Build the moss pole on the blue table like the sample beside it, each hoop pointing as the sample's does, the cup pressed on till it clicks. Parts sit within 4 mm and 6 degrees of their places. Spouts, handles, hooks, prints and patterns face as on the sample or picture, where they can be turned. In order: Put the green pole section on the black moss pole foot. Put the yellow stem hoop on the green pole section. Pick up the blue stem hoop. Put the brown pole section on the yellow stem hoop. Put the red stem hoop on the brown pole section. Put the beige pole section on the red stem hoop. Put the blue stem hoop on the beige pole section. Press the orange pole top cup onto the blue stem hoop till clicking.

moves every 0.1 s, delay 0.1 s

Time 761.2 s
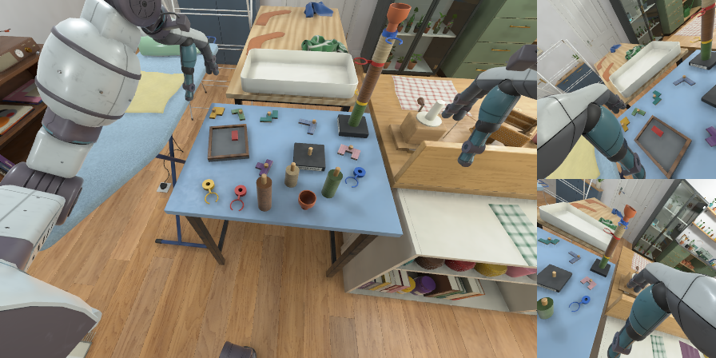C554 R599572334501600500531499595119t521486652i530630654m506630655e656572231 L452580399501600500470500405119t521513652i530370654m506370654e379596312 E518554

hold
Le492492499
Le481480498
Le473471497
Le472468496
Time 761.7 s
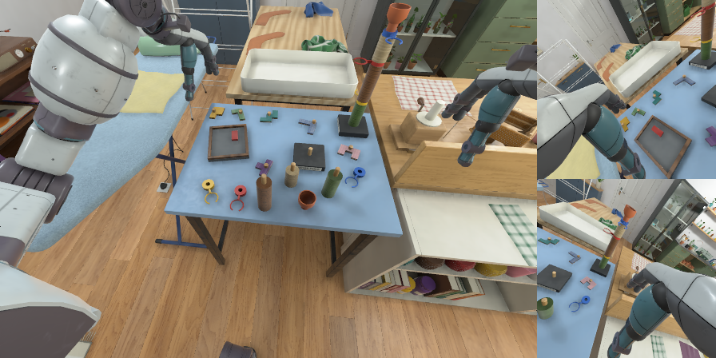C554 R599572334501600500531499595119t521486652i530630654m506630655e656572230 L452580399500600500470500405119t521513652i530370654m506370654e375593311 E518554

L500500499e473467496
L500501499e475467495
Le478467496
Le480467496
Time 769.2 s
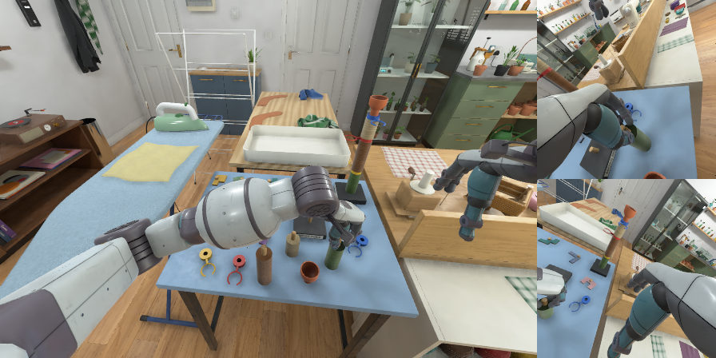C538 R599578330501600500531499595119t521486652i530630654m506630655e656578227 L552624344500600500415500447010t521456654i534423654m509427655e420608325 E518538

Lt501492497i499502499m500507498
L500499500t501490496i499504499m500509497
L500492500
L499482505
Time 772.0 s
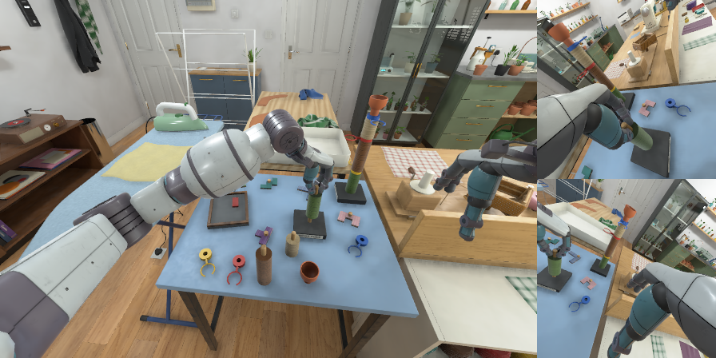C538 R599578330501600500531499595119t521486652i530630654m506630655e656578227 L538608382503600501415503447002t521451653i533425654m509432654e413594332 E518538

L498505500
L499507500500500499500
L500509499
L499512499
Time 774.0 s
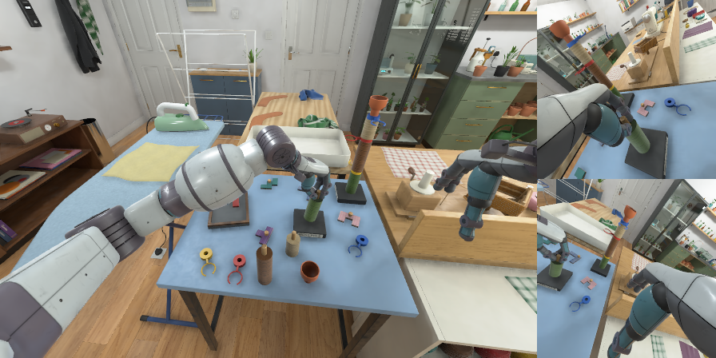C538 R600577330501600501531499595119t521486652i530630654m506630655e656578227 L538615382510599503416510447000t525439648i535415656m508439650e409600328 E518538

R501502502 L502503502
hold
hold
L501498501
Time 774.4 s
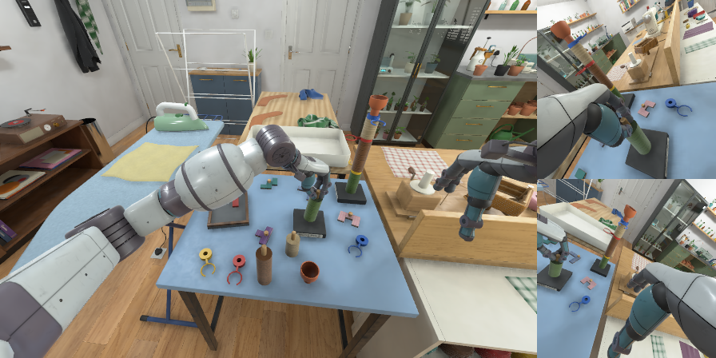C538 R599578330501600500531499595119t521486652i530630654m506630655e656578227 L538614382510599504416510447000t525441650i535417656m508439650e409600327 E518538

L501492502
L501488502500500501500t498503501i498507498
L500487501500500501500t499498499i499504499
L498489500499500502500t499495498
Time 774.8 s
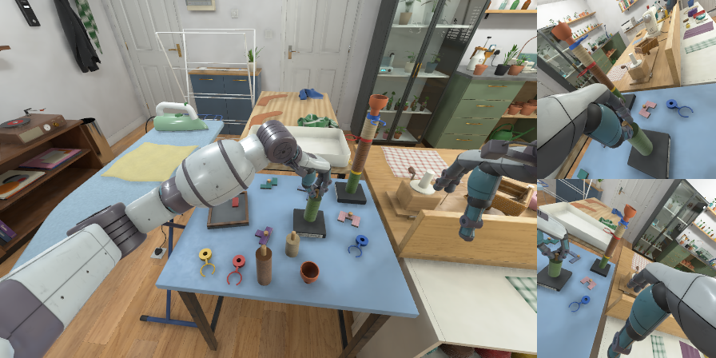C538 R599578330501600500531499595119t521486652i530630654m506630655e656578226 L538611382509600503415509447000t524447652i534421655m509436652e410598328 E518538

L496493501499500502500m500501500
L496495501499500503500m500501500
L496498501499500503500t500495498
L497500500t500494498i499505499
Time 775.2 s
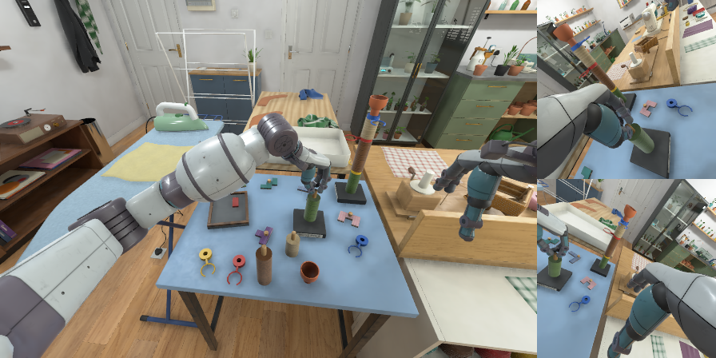C538 R599578330501600500531499595119t521486652i530630654m506630655e656578226 L537608383505600502415505447000t523445651i534420655m509436652e411596330 E518538

L497502500500500501500t499498499i499506498
L498502500500500501500
hold
Lt499497499i499504499m500499500
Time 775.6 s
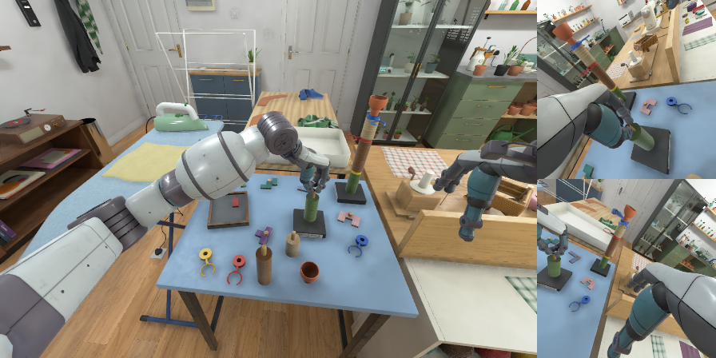C538 R599578330501600500531499595119t521486652i530630654m506630655e656578227 L536608383504600502415504447000t523446651i534422654m509436652e411596330 E518538

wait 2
Lm500499501
L500502500t499498500i500503500
Lt500499500i500501500m500500501
Lt500501500i500499500m500499500
hold
Lt500501500i500499500m500498500
L500502500t500502500i500499500
Lt500504500i500497500m500495501
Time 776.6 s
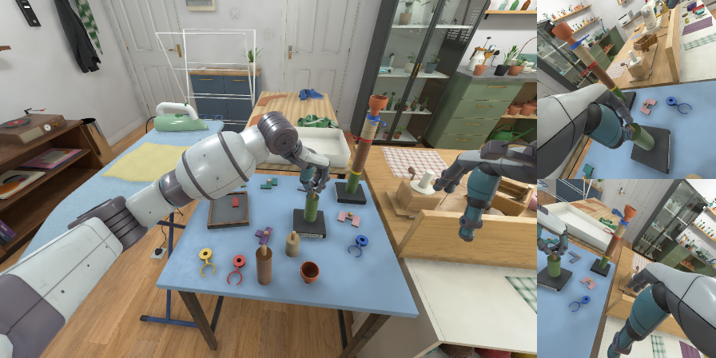C538 R599578330501600500531499595119t521486652i530630654m506630655e656578226 L536609383504600502415504447000t523448651i534420655m508436652e411596330 E518538

Lt499512500i499493499m501487501
Lt499516501i499488499m501480502
Lt499517502i499487500m501477502
Lt499516501i500489500m500482501
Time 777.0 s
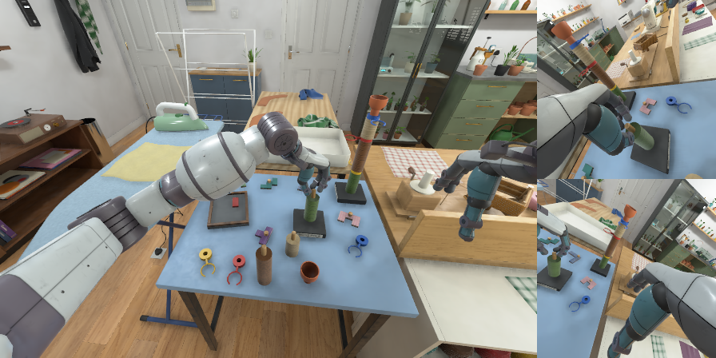C538 R599578330501600500531499595119t521486652i530630654m506630655e656578226 L536609383504600502415504447031t522463652i533408654m509416654e411596330 E518538

Lt499513501i500492501
Li500497500m500497500
Lt500505500
Lt500502500i500502500m500501501
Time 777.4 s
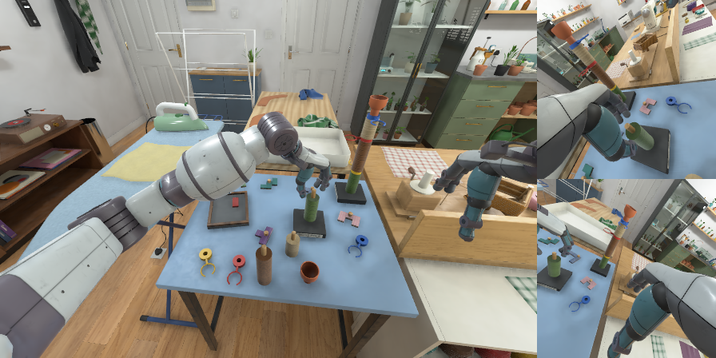C538 R599578330501600500531499595119t521486652i530630654m506630655e656578226 L536609383504600502415504447051t521475653i533402655m509406654e411596330 E518538

Li500502500
L500501500i500503500
L502505500499500502500i500503500
L505509501498500504500i500503500
L507512501
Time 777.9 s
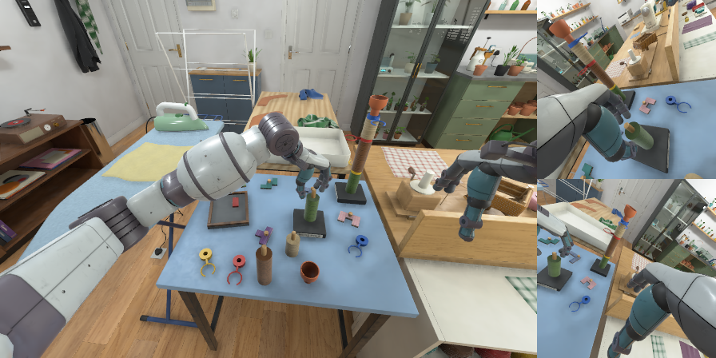C538 R599578330501600500531499595119t521486652i530630654m506630655e656578227 L536610382502600501415502447050t521477653i533405655m509407655e411596330 E518538

L506511501t500499500m500502500
L503509500t500495500i500504500m500506500
L501504500500500500500i500505500
Lt500496500i500505500m500506500
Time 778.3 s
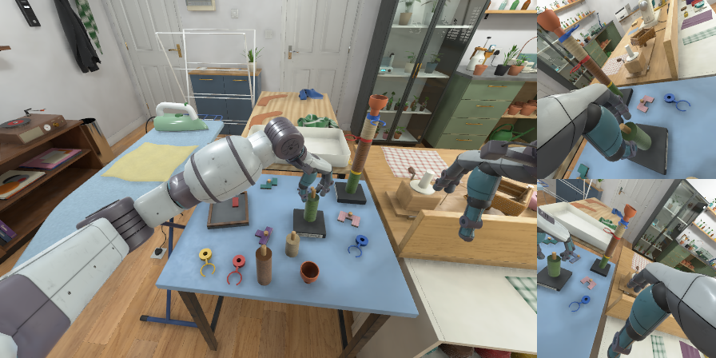C538 R599578330501600500531499595119t521486652i530630654m506630655e656578226 L538614383500600500415500447044t521474653i533409655m509411655e414597331 E518538

Lt500496500i500505500m500506500
Lt500496500i500505500m500501500
Lt500496500i500505500
Lt500496500i500505500
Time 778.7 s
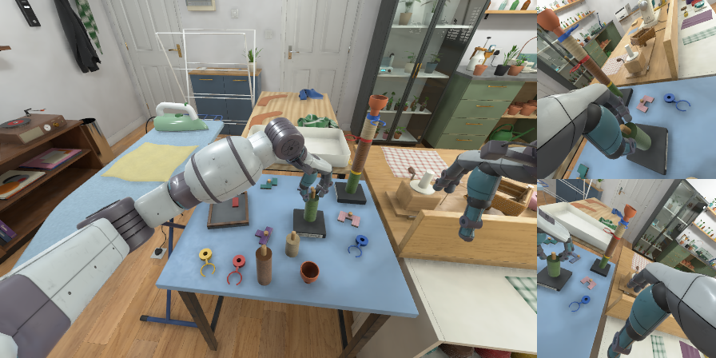C538 R599578330501600500531499595119t521486652i530630654m506630655e656578226 L538614383500600500415500447033t522469653i533416655m509415655e414597331 E518538

Lt500496500i500505500
Lt500496500i500505500
Lt500496500i500506500
Lt500496500i500506500
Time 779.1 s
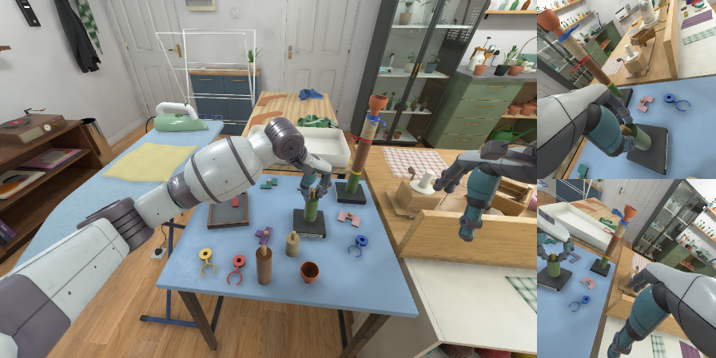C538 R599578330501600500531499595119t521486652i530630654m506630655e656578226 L538614383500600500415500447028t522465653i533420655m509414655e414597331 E518538

Lt500496500i500506500
Lt500496500i500507500
Lt500501500i500507500
Li500509499
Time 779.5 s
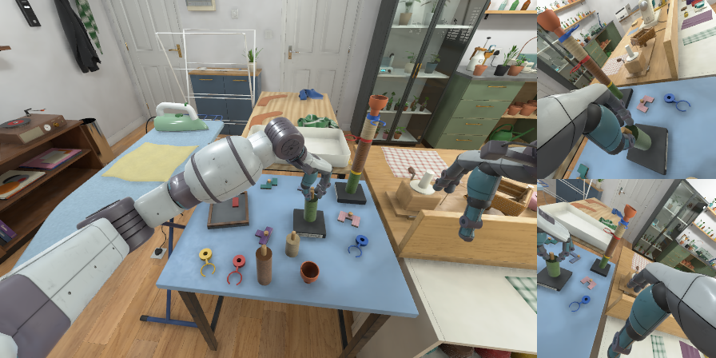C538 R599578330501600500531499595119t521486652i530630654m506630655e656578227 L538614383500600500415500447022t522463654i534426656m509414655e414597331 E518538

L501504500i500510499
L502507500t500494499i499504498m500502499
L503512501t500489498i499504498m500504499
L502518501t500487497m500505498
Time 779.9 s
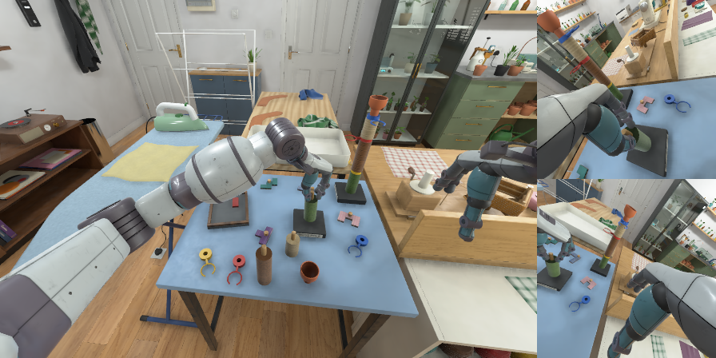C538 R599578330501600500531499595119t521486652i530630654m506630655e656578227 L539615383501600500415500447021t521465654i534430655m509416654e415597331 E518538

L502522502t501490498m500502500
L502524502
L501521501
L500520500
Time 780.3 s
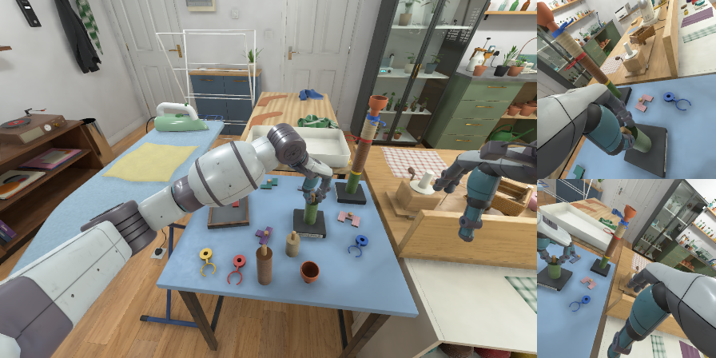C538 R599578330501600501531499595119t521486652i530630654m506630655e656578227 L540618384500600500415500447018t521461653i535429656m509418654e416599330 E518538

hold
Lt502492498i498506498m500501499
hold
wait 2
L500516501
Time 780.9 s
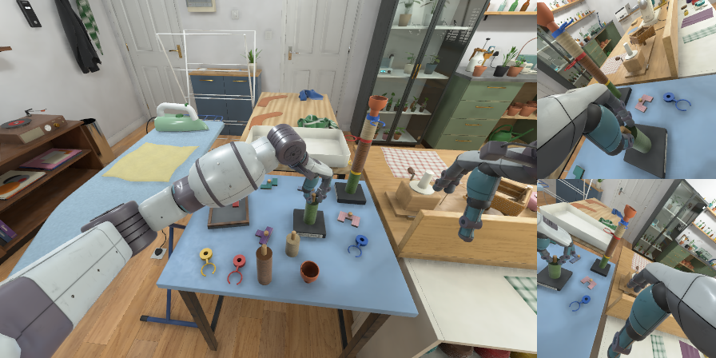C538 R600578330501600501531499595119t521486652i530630654m506630655e656578227 L540618384500600500415500447017t520461653i534428656m509418654e416599331 E518538

L500512501
L499508500
L499505500
L500503499t501496499i499504498m500502500
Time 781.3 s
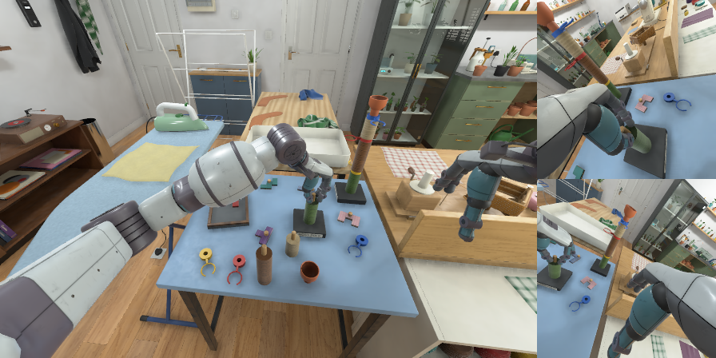C538 R599578330501600500531499595119t521486652i530630654m506630655e656578227 L540618383500600500415500447016t521459652i534428656m509418653e415599330 E518538

L500502499t501500500i499497499m500502501
Lt501503501i500494499m500503501
Li500494499
L500503500t501503501i500496500
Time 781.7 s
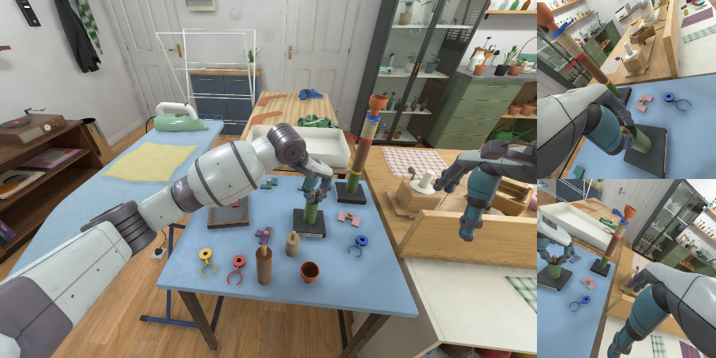C538 R599578330501600500531499595119t521486652i530630654m506630655e656578227 L540618383500600500415500447018t521460653i534424655m509421654e415599330 E518538

Lt501503501m500501501
hold
L500500500t500507501i500497500m500496501e499496502
L500493500t500511500i500493500m500491500
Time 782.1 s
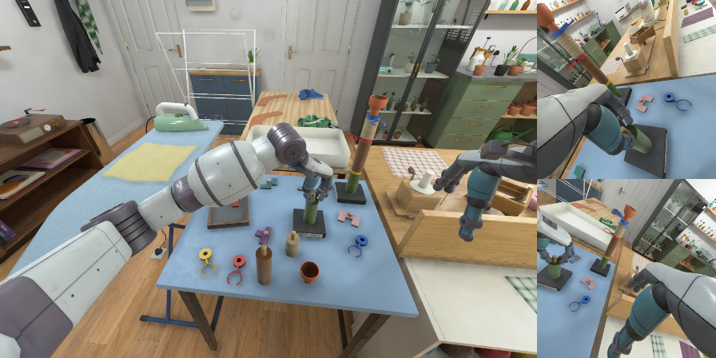C538 R599578330501600500531499595119t521486652i530630654m506630655e656578227 L540618383500600500415500447020t522462653i534421655m509422655e415599330 E518538

L499483500t500512500i500490500m500486500
L499471500t500510499i500489500m500488499
L492469497t500506500m500493500
L482474493500501500500m500498500
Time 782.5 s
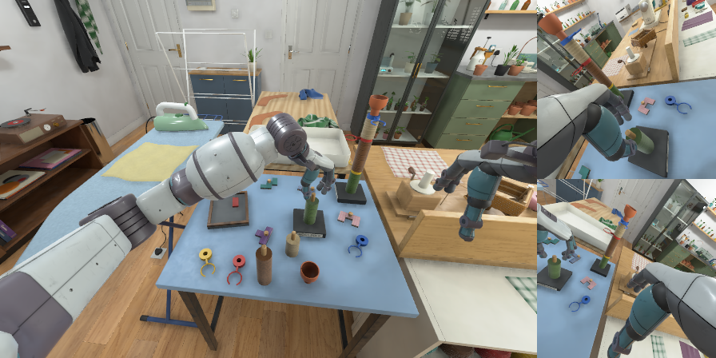C538 R599578330501600500531499595119t521486652i530630654m506630655e656578226 L539610383500600500415500447046t521475653i534410655m509408654e415595332 E518538

L468485488500502500500t500501500
L455493484500503500500
L447503481499503501500
L445510480499503500500
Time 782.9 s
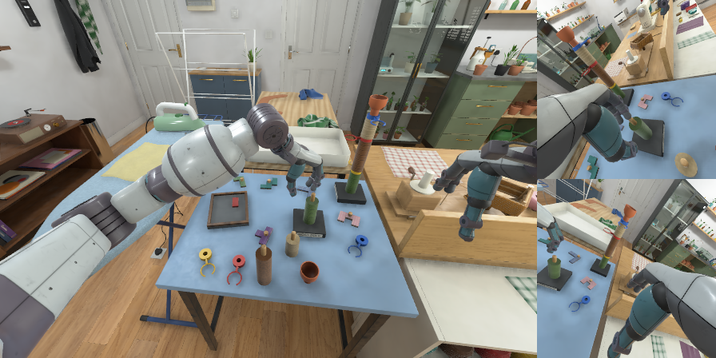C538 R599578330501600500531499595119t521486652i530630654m506630655e656578226 L525604378500600501414500450049t521477653i534407655m509407654e405592330 E518538

L447516480499503500500
L447520480499503500500
L448522481499503501500e446490466
L448524482499503501500
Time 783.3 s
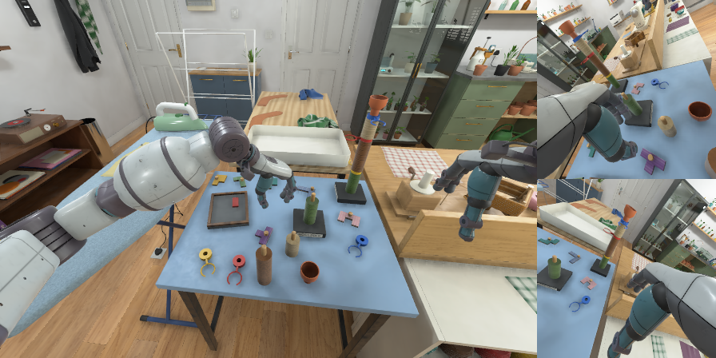C538 R599578330501600500531499595119t521486652i530630654m506630655e656578226 L501612369500600501411500454049t521477653i534407655m509407654e377591314 E518538

L450525482
L450526481499502500500
L451526481499503500500
L451527482499503500500
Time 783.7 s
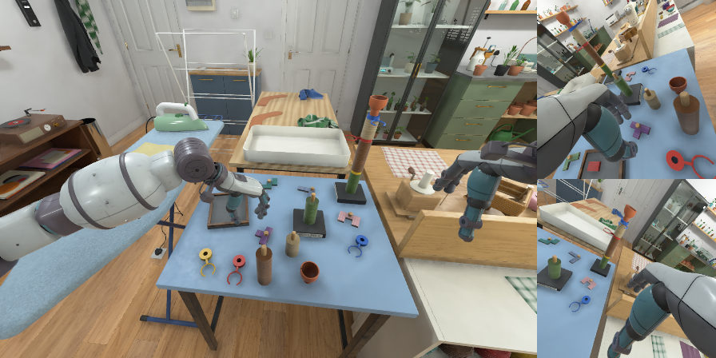C538 R599578330501600500531499595119t521486652i530630654m506630655e656578226 L481622362500600501410500457049t521477653i534407655m509407654e357583299 E518538

L451528482499503500500
L451528482
L453527482499502500500
L455525483499502500500
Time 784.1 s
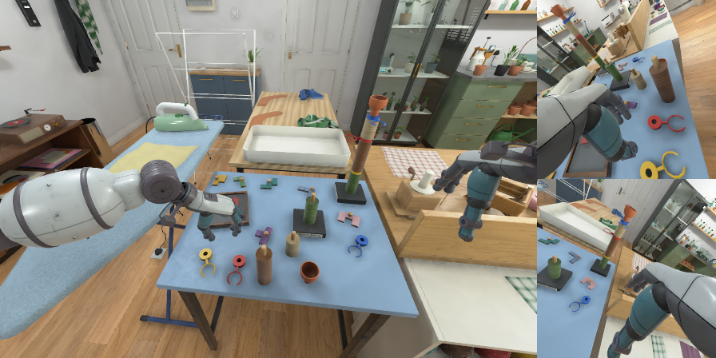C538 R599578330501600500531499595119t521486652i530630654m506630655e656578226 L461633355500600500408500460049t521477653i534407655m509407654e342568284 E518538

L463521486500502500500
L474514491500502500500
L486508495
hold
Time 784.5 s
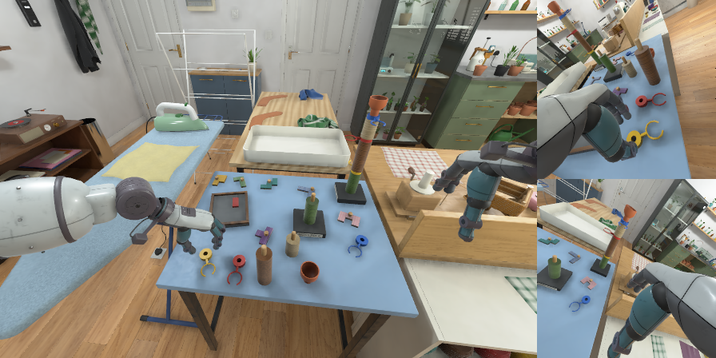C538 R599578330501600500531499595119t521486652i530630654m506630655e656578226 L450640351500600500407500462049t521477653i534407655m509407654e337556278 E518538

hold
L500500500
hold
L500501500t500498500i500502500m500502500
L500506501t500497500i500501500m500501500
